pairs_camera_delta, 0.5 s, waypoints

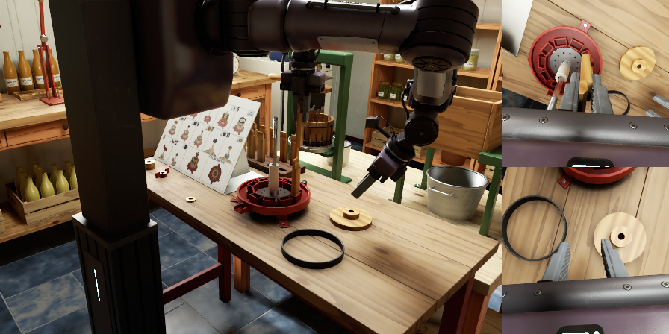R 265 53 1024, -49 67 56, 48 -33 82, 39. L 137 -138 1159, 0 93 38, 91 16 -38, 13. Base. Camera 564, 1 -93 -38

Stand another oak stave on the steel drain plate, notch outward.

R: position x=+0 y=+1 z=-1 | L: position x=-11 y=+89 z=-81 rotation rx=-0.7 ry=+29.4 rz=+11.8 grip=-13 | base forward=+0 left=+0 turn_left=+0.0
